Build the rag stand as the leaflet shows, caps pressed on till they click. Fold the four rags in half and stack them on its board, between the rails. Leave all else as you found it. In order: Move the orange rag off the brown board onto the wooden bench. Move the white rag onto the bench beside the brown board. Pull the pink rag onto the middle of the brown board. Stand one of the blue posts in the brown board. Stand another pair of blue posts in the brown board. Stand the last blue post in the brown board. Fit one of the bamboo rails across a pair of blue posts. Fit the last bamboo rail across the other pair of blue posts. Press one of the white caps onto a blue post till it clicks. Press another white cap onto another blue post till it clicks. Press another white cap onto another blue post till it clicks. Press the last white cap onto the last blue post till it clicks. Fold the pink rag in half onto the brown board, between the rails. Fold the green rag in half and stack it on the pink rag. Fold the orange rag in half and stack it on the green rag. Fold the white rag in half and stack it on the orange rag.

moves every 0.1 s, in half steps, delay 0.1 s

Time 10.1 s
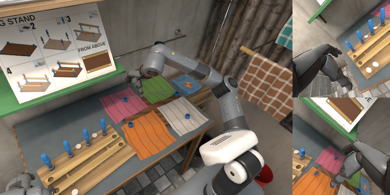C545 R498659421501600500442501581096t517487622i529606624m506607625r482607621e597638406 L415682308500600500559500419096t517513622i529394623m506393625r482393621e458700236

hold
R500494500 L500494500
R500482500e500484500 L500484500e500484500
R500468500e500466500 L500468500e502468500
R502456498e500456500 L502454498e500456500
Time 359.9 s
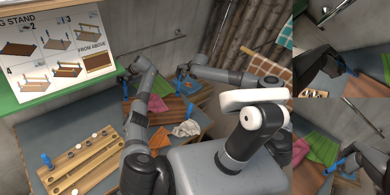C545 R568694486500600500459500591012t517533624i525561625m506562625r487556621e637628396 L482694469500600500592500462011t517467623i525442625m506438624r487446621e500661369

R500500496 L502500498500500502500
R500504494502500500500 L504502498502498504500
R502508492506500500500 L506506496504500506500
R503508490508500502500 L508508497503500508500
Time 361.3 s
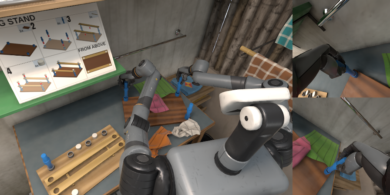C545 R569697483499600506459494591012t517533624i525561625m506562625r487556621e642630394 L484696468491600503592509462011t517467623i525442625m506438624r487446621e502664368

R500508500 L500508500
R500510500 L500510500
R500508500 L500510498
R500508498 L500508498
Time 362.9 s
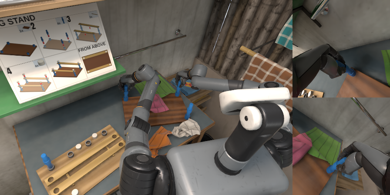C545 R569704483499600507459494591012t517533624i525561625m506562624r487556621e641634395 L484704468491600503592509462011t517467623i525442625m506438624r487446621e502666367

Rt504524491i499485495m500490496
Rt504527490i499484494
Rt504528488i499483493m500489495
Rt504528489 L500506500
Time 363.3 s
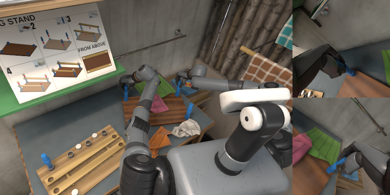C545 R569704483499600507459493591011t517533624i525561624m506562624r487556621e641634395 L484704468491600503592510462011t517467623i525442625m506438624r487446621e502666367

R500508500 L500508500
R500510500 L500510498
R502512500500500500500 L500512500
R502514500 L500514500t504476491i499518493m500512495
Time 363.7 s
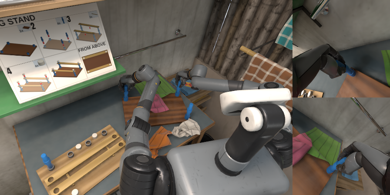C545 R569704483499600507459493591011t517533624i525561624m506561624r487556621e641634395 L484704468491599504592510462011t517467623i525442625m506438624r487446621e502666367

hold
hold
R500508500t503521492i499487495m500492496 L500510500t503481493i499514494m500509496
R500504500t501507498i500496499m500497499 L500506500t501493498i500505498m500503499
Rt500499500i500501500m500501500 L500504500t500501500i500499500m500499500r500499500
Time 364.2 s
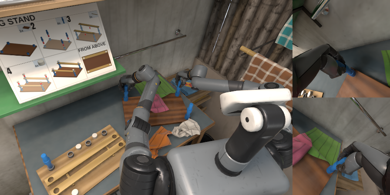C545 R569704483499600507459493591012t517533624i525561624m506562624r487556621e641634395 L484704468491599504592510462011t517467623i525442625m506438624r487446621e502666367

Rt500499500i500501500m500501500r500502500 Lt500501500i500499500m500498500r500498500
Rt500499500i500501500m500502500r500503500 L498504500500500500500t500501500i500498500m500498500r500497500
Rt500498500i500502500m500502500r500503500 Lt500502500i500498500m500498500r500497500
Rt500493500i501505500m500506500r499507500 Lt500506500i501493500m500494500r499493500
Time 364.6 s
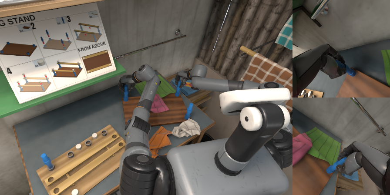C545 R569704483499600507459493591016t517531624i525563625m506563624r486558621e641634395 L484704468491600503592510462015t517469623i525439625m506436624r487444621e502666367

Rt500487499i501512499m500511500r499510500 L500502500t500512500i501486499m500488500r499484500
Rt500485500i501515500m500519501r499514500 Lt500515500i501485499m500486500
Rt500490500i501510500m500515500 Lt500510500i501490500m500492500r499490500
Rt500496500i500503500m500504500r499510500 Lm500498500r499492500
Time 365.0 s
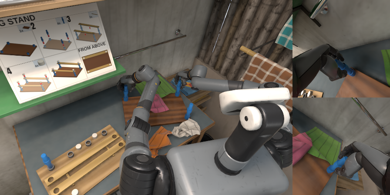C545 R569705483499600507459493591039t517520623i526574624m506575624r485569621e641634395 L484704468491600503592510462038t516480623i526427624m506424624r485430621e502666367

R500498500m500497500
hold
Rr500501500
hold
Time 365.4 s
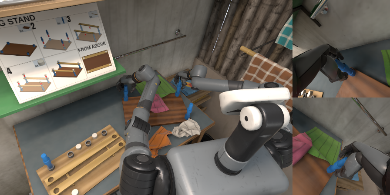C545 R569704483499600507459493591046t517516623i526578624m506579624r485578621e641634395 L484704468491600503592510462046t516485623i526422625m506422624r485422621e502666367

hold
hold
hold
hold
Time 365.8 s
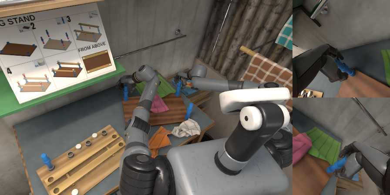C545 R569704483499600507459493591046t517515623i526578624m506578624r485578621e641634395 L484704468491600503592510462047t516485623i526422625m506422624r485422621e502666367

R500488500e502486498 L500484500
R500474498 L500464500
R500458498 L500442498
R500450498 L502430496
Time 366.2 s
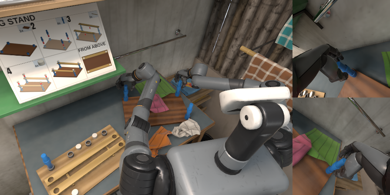C545 R569701483499600507459493591046t517515623i526578624m506578624r485578621e641632395 L484699468491600503592510462046t516485623i526422625m506422624r485422621e502665367

R498444498 L513428487500502498500
R496444494500496500500 L526440474498504498500
R487454481500490498500 L539464458496508496500e495530486
R480464473498486498500e504474496 L549486449497510492500
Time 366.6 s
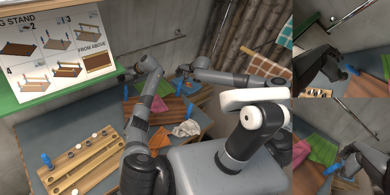C545 R568689482499600507458493590046t517516623i526578624m506578624r485578621e643627394 L488685464492600503591508460046t516485623i526422625m506422624r485422621e501665367

R472480466496482500500 L552498443497510492500
R470490464496478500500 L548500441495510492500
R470498460496478498500 L534502434494512494500
R470498460496478498500 L518502429496512496500
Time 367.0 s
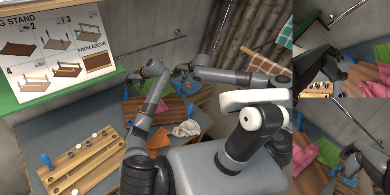C545 R563686474499600505445495583046t517516623i526578624m506578624r485578621e644623393 L499684451499600501588502453046t516485623i526422625m506422624r485422621e502675361

R468500460496478498500 L499502426496512498500
R466500460496478498500 L483502425498510500500
R470500464496482500500 L477502424498510500500
R476500470496484500500 L477502424498510500500
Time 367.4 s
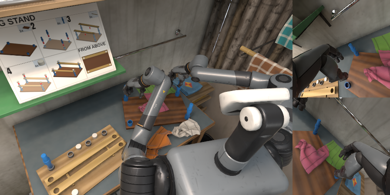C545 R556685465500600502432498573046t517516623i526578624m506578624r485578621e644622393 L498684435500600501584501446046t516485623i526422625m506422624r485422621e500685351

R483500477496488500500 L479502425498510500500e491536447
R489500483498492500500 L477500424498510500500e507536446
R495500492 L477500426498510500500e517534445
R498500498500498500500 L477502426498510500500e515530445
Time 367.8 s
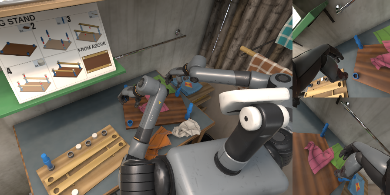C545 R552686461500600500426500568046t517516623i526578624m506578624r485578621e643622393 L492684419500600501580500439046t516485623i526422625m506422624r485422621e498694339

L475502426498510500500e509528444
L470502428498510502500e503524446
L460502435498508502500
L449500443498504500500
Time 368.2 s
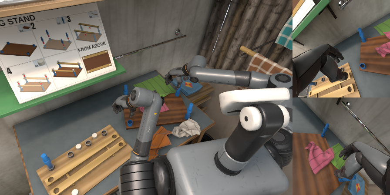C545 R552686461500600500426500567046t517516623i526578624m506578624r485578621e643622393 L486684403500600500575500433046t516485623i526422625m506422624r485422621e501700327

L443500448
L439502454500502500500
L437502456
L437500454500502500500
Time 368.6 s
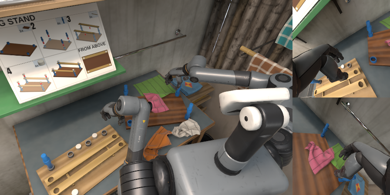C545 R552686461500600500426500567046t517516623i526578624m506578624r485578621e643622393 L474685392500600500573500432046t516485623i526422625m506422624r485422621e497703318

L437500454
L439500456500502502500
L439500456
L437500454e478500469
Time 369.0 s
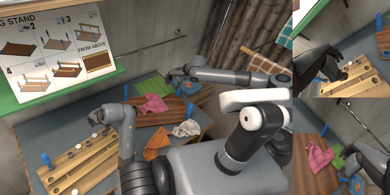C545 R552686461500600500426500567046t517516623i526578624m506578624r485578621e643622393 L458685381500600500572500431046t516485623i526422625m506422624r485422621e494704309

L437502454498502500500e461496457
L437502454e461494457
L437500456e476496466
L437500456500502500500e488498475
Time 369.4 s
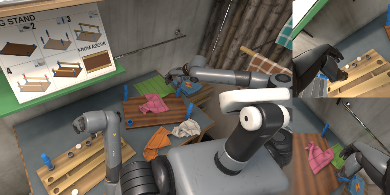C545 R552686461500600500426500567046t517516623i526578624m506578624r485578621e643622393 L446685372501600499571499430046t516485623i526422625m506422624r485422621e488703303

L439500456e489498479
L437500454e489498481
L437500454500502502500e487498483
L437502456
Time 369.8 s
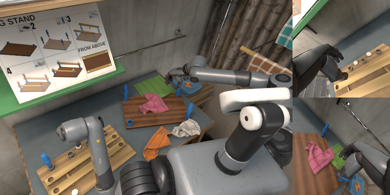C545 R552686461500600500426500567046t517516623i526578624m506578624r485578621e643622393 L432685362501600500570499429046t516485623i526422625m506422624r485422621e485702298

L437504458
L434506462502500502500
L432514472504500504500
L431520482506500506500
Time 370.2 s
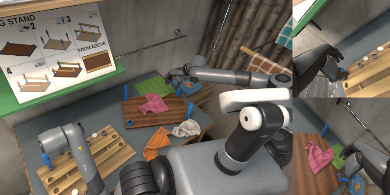C545 R552686461500600500426500567046t517516623i526578624m506578624r485578621e643622393 L418686353500600501569501428046t516485623i526422625m506422624r485422621e481701295

L438524490506500506500
L446524497506500506500
L460520499506500506500
L474512500
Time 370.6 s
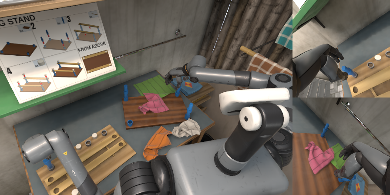C545 R552686461500600500426500567046t517516623i526578624m506578624r485578621e643622393 L405691352496600505569506428046t516485623i526422625m506422624r485422621e480701293

L488506499502500502500
L496502500502500502500
hold
hold
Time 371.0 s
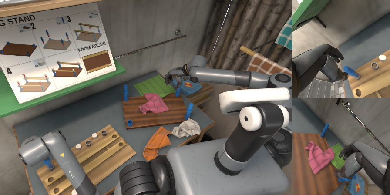C545 R552686461500600500426500567046t517516623i526578624m506578624r485578621e643622393 L402693351494600506569508428046t516485623i526422625m506422624r485422621e480701293

L502506500
L500514502
L500524502
L500530500
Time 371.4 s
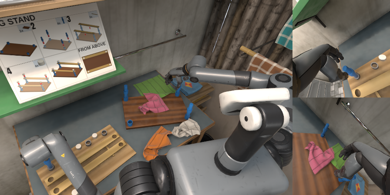C545 R552686461500600500426500567046t517516623i526578624m506578624r485578621e643622393 L403695352494600506569509428046t516485623i526422625m506422624r485422621e481701293

L500532500
L500534502
L500530502e513502487
L502526500e507500478
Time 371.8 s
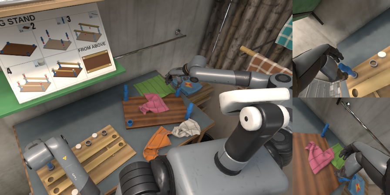C545 R552686461500600500426500567046t517516623i526578624m506578624r485578621e643622393 L402702352494600506569509428046t516485623i526422625m506422624r485422621e484702291

L502520500e503498476
L500512500e499496480
L500506500e499498488
hold
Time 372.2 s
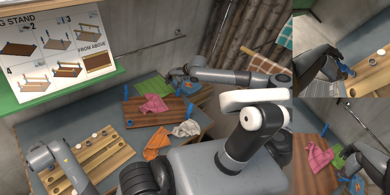C545 R552685461500600500426500567046t517516623i526578624m506578624r485578621e643622393 L403706352494600506569509428046t516485623i526422625m506422624r485422621e485702287

hold
hold
Lt500494500i500505500m500505500r500505500
hold
Li500505500m500505500r500505500
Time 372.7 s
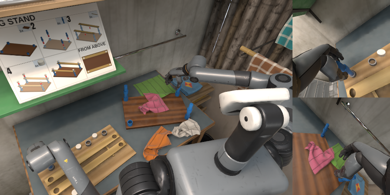C545 R552686461500600500426500567046t517516623i526578624m506578624r485578621e643622393 L403706352494600506569509428041t516482623i526425625m506425624r485424621e485702286

Lt500496500i500505500m500505500r500505500
Li500505500m500505500r500505500
Lt500497500i500505500m500505500r500505500
Lt500497500i500505500m500505500r500505500
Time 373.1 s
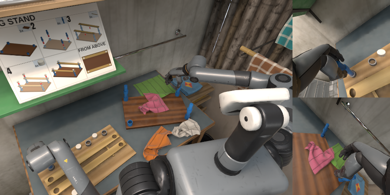C545 R552686461500600500426500567046t517516623i526578624m506578624r485578621e643622393 L403706352494600506569509428030t516478623i526431625m506431624r485431621e485702286

Lt500497500i500505500m500505500r500506500
Lt500497500i500505500m500505500r500506500
Lt500496500i499505500m500505500r501506500
Lt500496500i499505500m500505500r501506500
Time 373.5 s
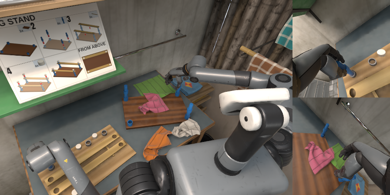C545 R552686461500600500426500567046t517516623i526578624m506578624r485578621e643622393 L403706352494600506569509428021t517474623i525437625m506437625r486438621e485702286

Lt500496500i499506500m500505500r501506500
Lt500501500i499506500m500500499r501506500
Li499506500m500499500r501506500
Lt501493499i500503499m500503499
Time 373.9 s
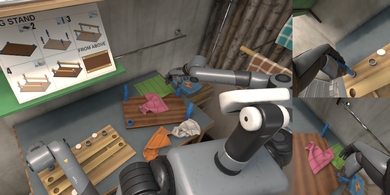C545 R552686461500600500426500567046t517516623i526578624m506578624r485578621e643622393 L403706352494600506569509428016t516474624i524443625m506440624r487445621e485702286

Lt502481495i499507496m500506498
Lt502480495i499507496m500506498
Lt502480494i499510496m500507498
Lt502480494i499511496m500508497
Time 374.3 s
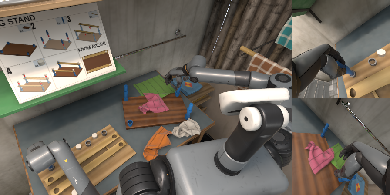C545 R552686461500600500426500567046t517516623i526578624m506578624r485578621e643622393 L403706352494600506569509428012t517470623i524444624m506440625r487448621e485702286

L500492500
L500476500
L502456500
L504440502
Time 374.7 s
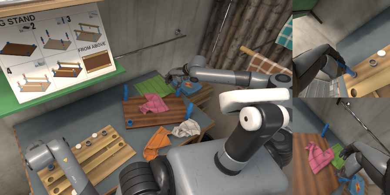C545 R552686461500600500426500567046t517516623i526578624m506578624r485578621e643622393 L403702352494600506569509428011t516470623i524444625m506440625r487448621e484701287

L515440509
L535454520500502500500
L552472529
L560488534500504500500t503479493i499512495m500509496
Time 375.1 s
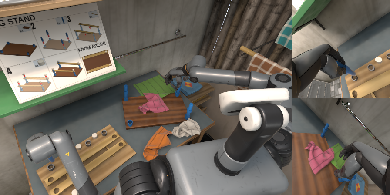C545 R552686461500600500426500567046t517516623i526578624m506578624r485578621e643622393 L408691355494600506568509428011t516470623i524444625m506440625r487448621e479700289

L564496536500504500500t503477491i499513494m500510495
L564500536500504500500t503474490i499515494m500511495
L564498536500504498500t504473489i499515493
L564498536500504498500m500512495
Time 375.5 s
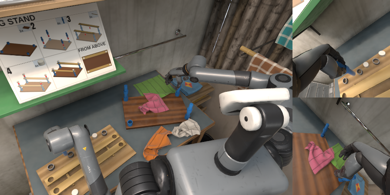C545 R552686461500600500426500567046t517516623i526578624m506578624r485578621e643622393 L422690363493600507566509426011t516469623i524444625m506440625r487448621e484702291

L564498538500504500500
L564498538500504500500
L564498538500504498500e506502506
L562500540500504498500e500500504
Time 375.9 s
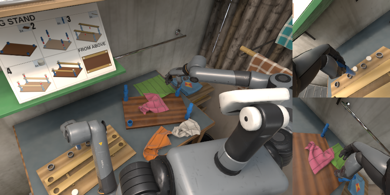C545 R552686461500600500426500567046t517516623i526578624m506578624r485578621e643622393 L435690371494600507565509424010t517469623i524444624m506440625r487448621e487703293

L560500542
L557500544500502500500
R500500500 L557502546500504500500
L557502548500504498500e491498521
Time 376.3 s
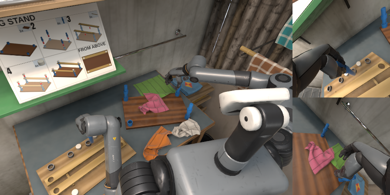C545 R552686461500600500426500567046t517516623i526578624m506578624r485578621e643622393 L450690382494600507563509423010t517469623i524444624m506440625r487448621e488703297

L557502548500504498500e489498523
L555500546
L555502546500502500500
L555502546500504500500
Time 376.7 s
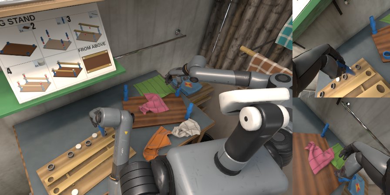C545 R552686461500600500426500567046t517516623i526578624m506578624r485578621e643622393 L461690391494600507561509422010t517469623i524444624m506440625r487448621e487703302

L557500546
L557500548500504498500e502496538
L557502548t503477491i499514494m500512494e492492538
L555504546500502500500t503474490i499515494m500513494e486490535
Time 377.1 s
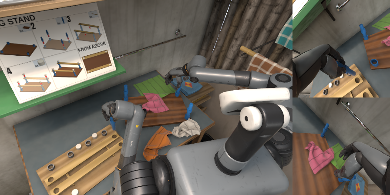C545 R552685461500600500426500567046t517516623i526578624m506578624r485578621e643622393 L473691402495600507559508420010t517469623i524444624m506440625r487448621e488703310

L555506548e496492538
L553510547
L549512545e508494535
L544512541t503477491i499513494m500512494e492490532
